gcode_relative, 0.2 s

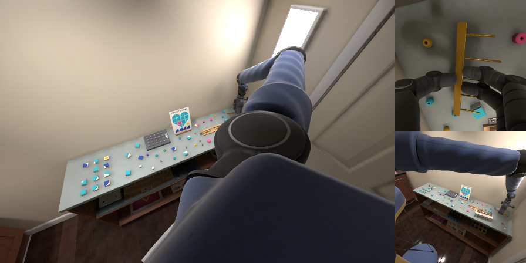R 293 -1103 45, 0 -1 -100, -67 75 -1, 7, tips 0 -17 159, 15 12 160, -15 12 160. Base. Head -58 48. Camera 94 -81 879, 35 -56 -75, -85 -52 0

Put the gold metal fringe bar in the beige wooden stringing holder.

G91 G1 X10.6 Y24.2 Z8.0 A0.0 B-0.4 C-14.7 S0.0
